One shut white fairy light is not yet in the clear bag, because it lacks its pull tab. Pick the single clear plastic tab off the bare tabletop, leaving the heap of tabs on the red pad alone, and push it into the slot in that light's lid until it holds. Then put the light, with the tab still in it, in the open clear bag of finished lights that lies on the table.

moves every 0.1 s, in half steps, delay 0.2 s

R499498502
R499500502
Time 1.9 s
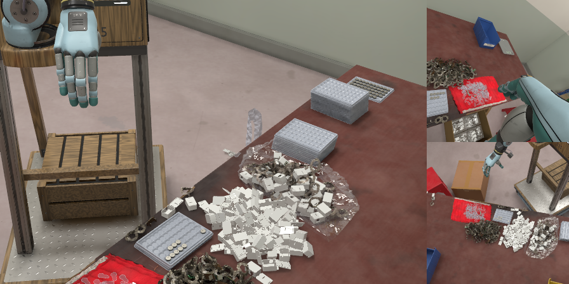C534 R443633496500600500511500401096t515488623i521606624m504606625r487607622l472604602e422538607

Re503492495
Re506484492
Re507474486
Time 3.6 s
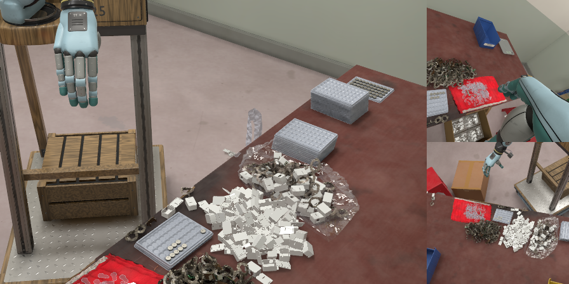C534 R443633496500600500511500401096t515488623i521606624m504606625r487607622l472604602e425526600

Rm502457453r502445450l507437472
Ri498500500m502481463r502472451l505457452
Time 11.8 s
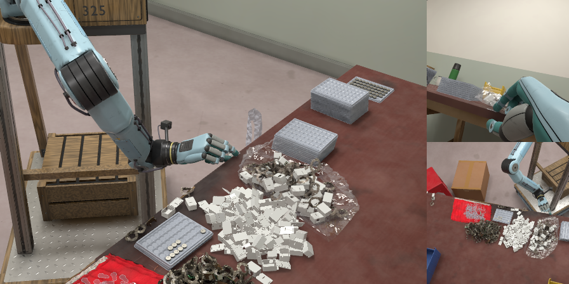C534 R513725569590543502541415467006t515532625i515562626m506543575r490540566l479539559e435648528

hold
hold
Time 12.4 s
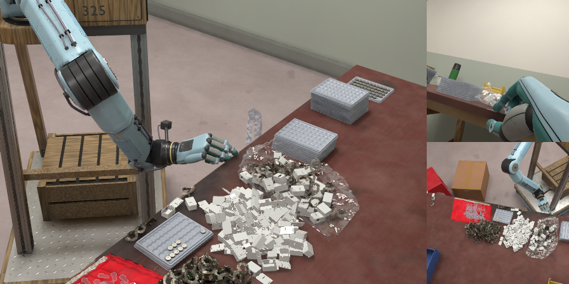C534 R513725569590543502541415467006t515532625i515562625m506543575r490540566l479539559e435648528

hold
Rt500506500
Rt500505500
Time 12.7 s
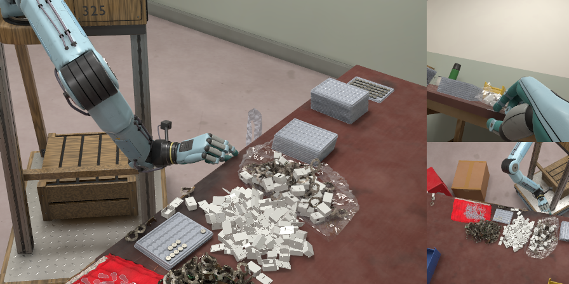C534 R513725569590543502541415467004t515534625i515562625m506543575r490540566l479539559e435648528

Rt500505500
Rt500502499i500498500
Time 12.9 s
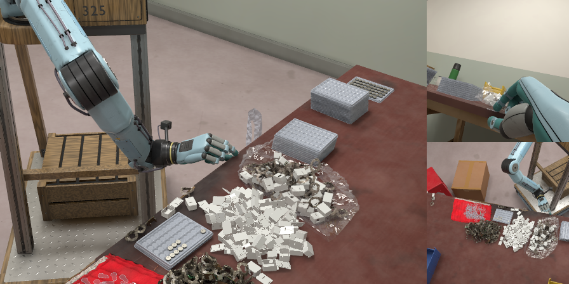C534 R513725569590543502541415467001t515537625i515563625m506543575r490540566l479539559e435648528

Rt500505497i501494498m500500497r500500498l500500498
Ri501493498r500500497
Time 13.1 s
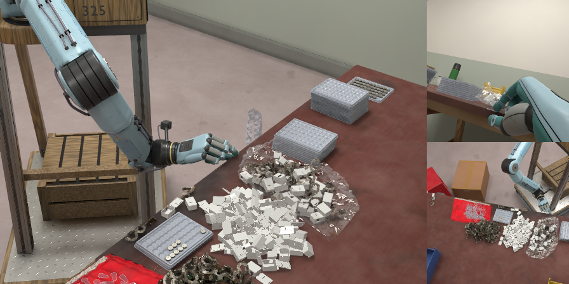C534 R513725569590543502541415467000t515541625i515563625m506543575r490540566l479539559e435648528

Rt500505498i501493498m500500497r500500497l501500497
Rm500500497r500500497
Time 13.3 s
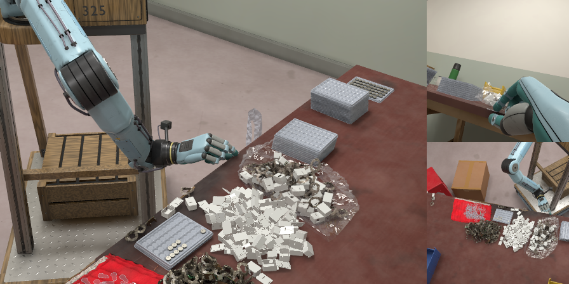C534 R513725569590543502541415467000t516542624i516562625m506543574r490540565l479539559e435648528

Rm500500497r500500497l501501498
Rm500500497r500500497l500500498
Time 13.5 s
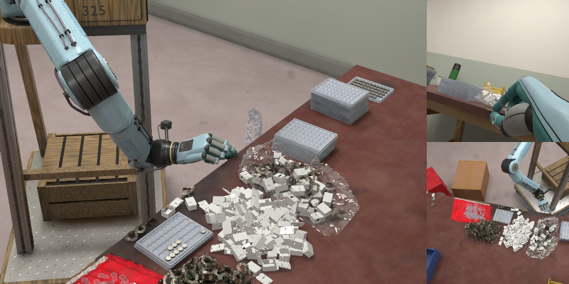C534 R513725569590543502541415467000t515545622i516560624m506544572r490540563l479539557e435648528

Rm500500497r500500497l500500498
Rm500500497l500500498
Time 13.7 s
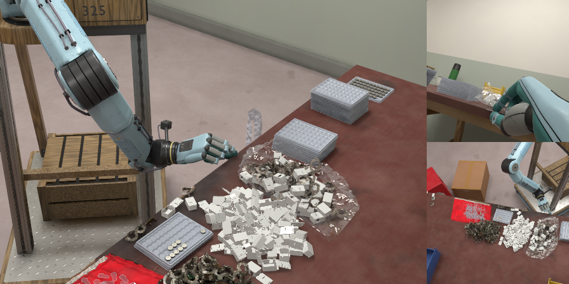C534 R513725569590543502541415467000t515545622i516560625m506544570r490540562l479539556e435648528

Rm500500497r500501498l500501498
Rm500500497
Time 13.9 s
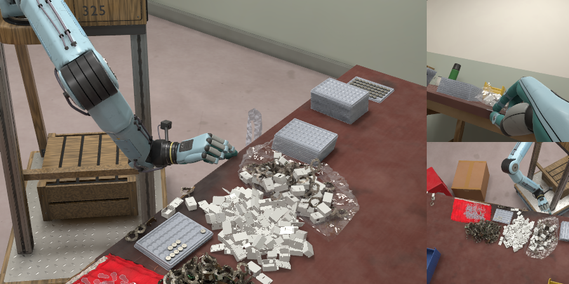C534 R513725569590543502541415467000t515545622i516560625m507544568r490540560l479539555e435648528

Rm500501498l500501499
Rt501505499i501491498r500501499l500501499
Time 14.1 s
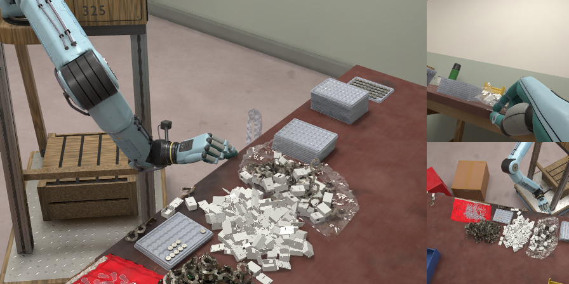C534 R513725569590543502541415467000t515545622i516560625m507544566r490540559l479540553e435648528

R498496503t501506498i501491497m500501499
R498494503m500500499r499501499l500501499
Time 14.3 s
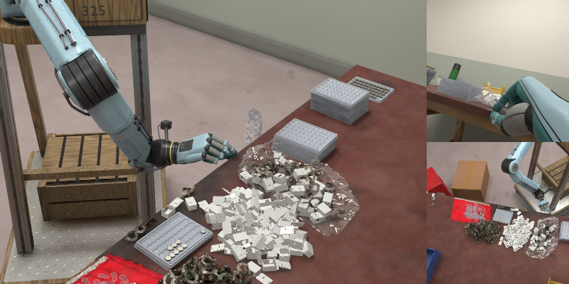C534 R513725569590543502541415467000t515545622i516560625m507544565r490541558l478541553e435648528

R498492503t501506498i502491497r499501499
R498488503m500500499
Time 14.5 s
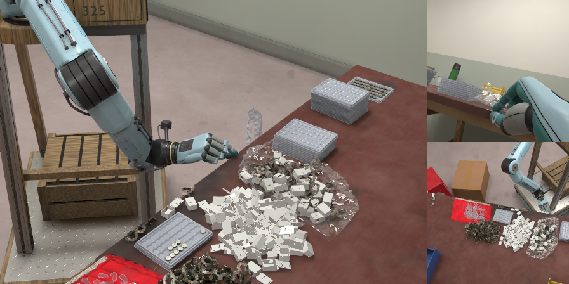C534 R513725569590543502541415467000t515546623i516559625m507545564r490541558l478541552e435648528

R498484503t501504498i501493498r500501499
R497478505t500501500i500497500
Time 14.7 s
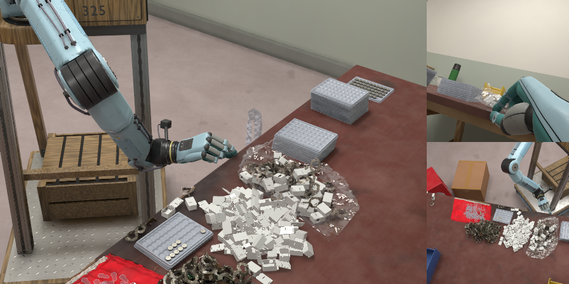C534 R513724569590543502541415467000t516546622i516558624m507545564r490542557l478542552e435647528

R495470504t500499500i500499500m500500501r500500501l501499501
R495470504m500499502
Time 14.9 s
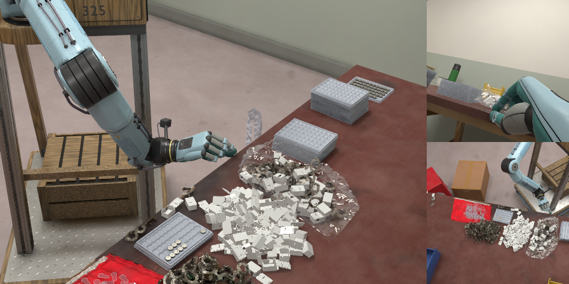C534 R513723569590543502541415467000t516547622i517558624m507545563r490542557l478542551e435646527

Rt500501500i500497499m500499503r500499502l501499502
hold
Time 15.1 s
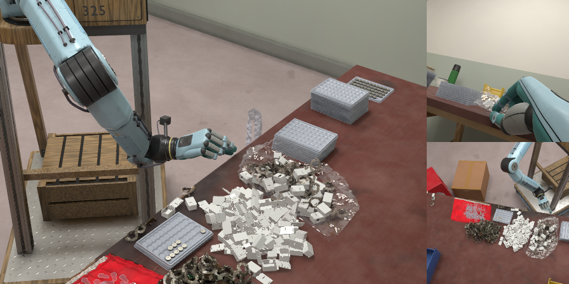C534 R513721570590543502541415467000t516546623i516558625m507545563r490543557l478542552e435645527

Rm500500502r500500501
Ri500498499
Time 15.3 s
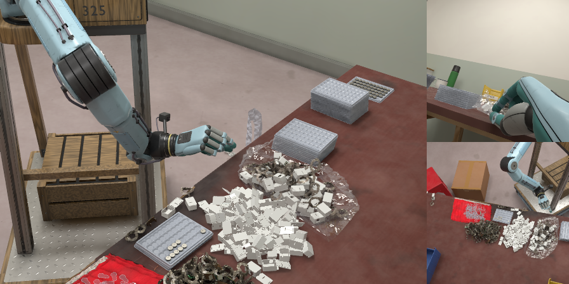C534 R512719570590543502542415467000t516545623i516558625m507544565r490542558l479541553e435643526

Rt500502499
R500492500499502502500
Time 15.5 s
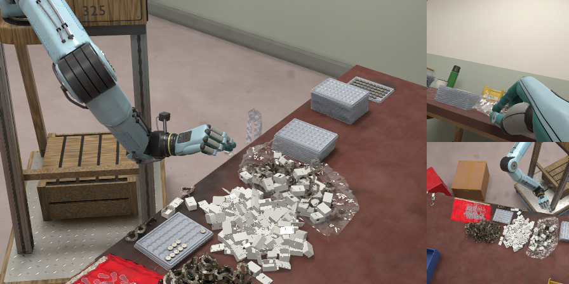C534 R512719570590543502541415467000t516545623i516558625m507544566r490542559l479541553e435643526

R501482498500508507500
R499470490501514517500
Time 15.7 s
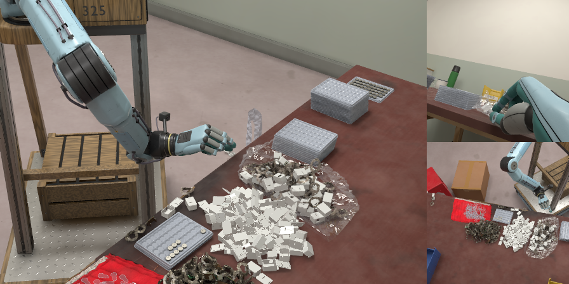C534 R512719570590543502541415467000t516546623i516558625m507544567r490542559l479541553e435643526

R497460476501522527500
R488456463501526532500
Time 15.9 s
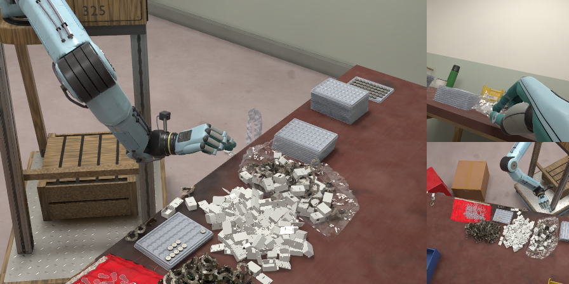C534 R512718570590545500542416466000t516546623i516559625m507544567r490542559l479541553e435642526

R484458458501528534500
R480464458502530537500
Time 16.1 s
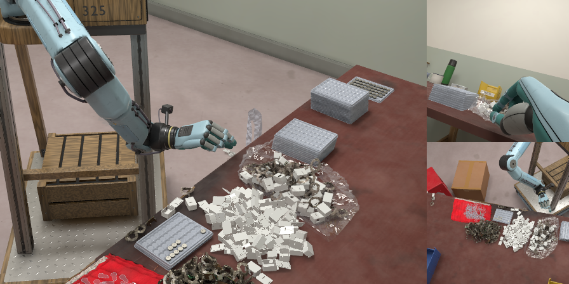C534 R512715568586551496546419463000t516546623i516559625m507544567r490542559l479541553e434637525

R479468455502530537500
R478472454502530537500
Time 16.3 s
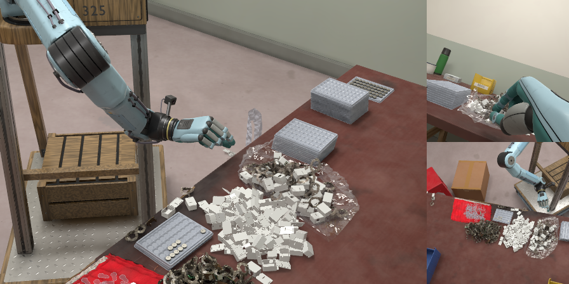C534 R511712564580559489551424459000t516546623i516559625m507544567r490542559l479541553e432630523

R478474454500530536500
R478476454500530536500
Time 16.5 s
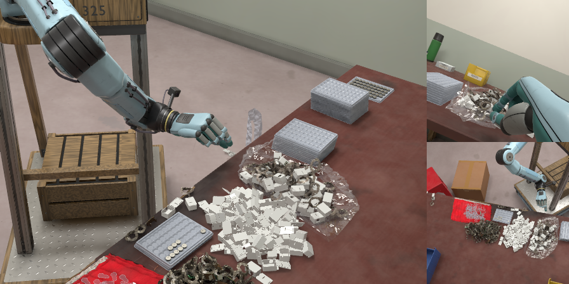C534 R509710560571568483555431453000t516546623i516559625m507544567r490542559l479541553e430624522

R478480454502530537500t500503499i501496499
R479482452502530537500t500502499
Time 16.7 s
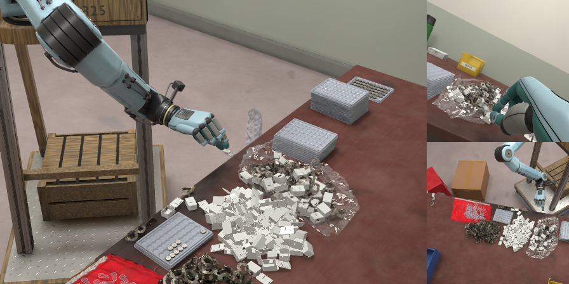C534 R506708555562575477558437448000t516546623i516559625m507544567r490542559l479541553e429617521

R480484451502530537500
R481486452501530539500
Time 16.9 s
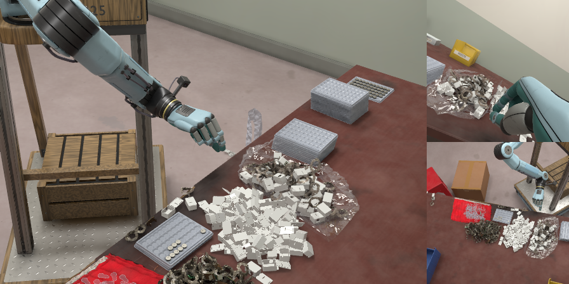C534 R504706551551582472559444443000t516546623i516558625m507544567r490542559l479541553e429612521

R480488451501530539500t500503499i500496499m500500499
R481490452502530537500t500505499i500495499r500500499l500500499
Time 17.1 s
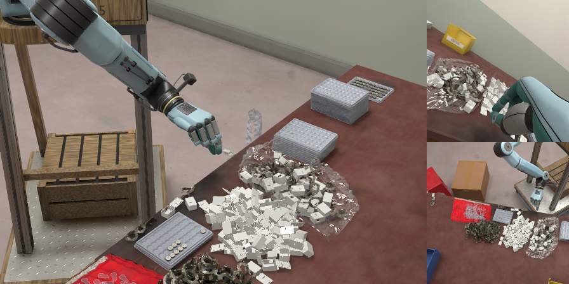C534 R502705546539587469560451437000t516546623i516558625m507544567r490542559l479541553e428606522

R481490449502530537500t500506498i500494498m500501498r500501498
R483494450502530537500t500507498i501493498m500501498l500501498e508468513
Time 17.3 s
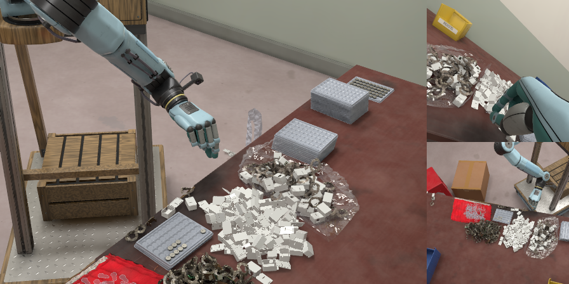C534 R499705542526591467559458431000t516546623i516558625m507544567r490542559l479541553e429601523

R483496450502530537500t501507497i502491497m500501498r500501498
R481500449500530536500t501506498i501493498m500500498
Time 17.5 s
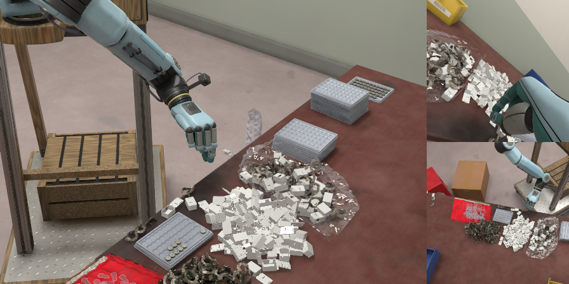C534 R497704537513593466557465426000t515546623i516558625m507544565r490542558l478541553e429597525

R481502449500530536500t501504498i501494498
R483506450502530537500t500503499i500496499
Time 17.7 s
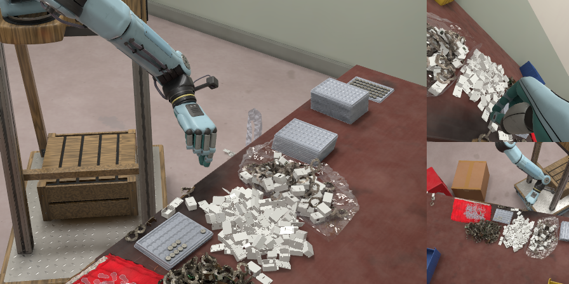C534 R495704533499594466554472421000t515547623i516558625m507545564r490543557l478542552e430595526

R485510450502530537500t500502499i500497499m500500501
R484516451501528534500t500501499i500498499r500500501l500500501
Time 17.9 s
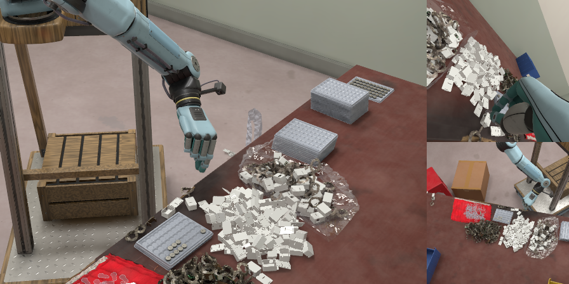C534 R493704528486593467549477416000t516546623i516558625m507545563r490543556l478542551e432593527

R484522456500522529500t500502499m500500502r500499502l501499502
R484528463500516522500m500499502
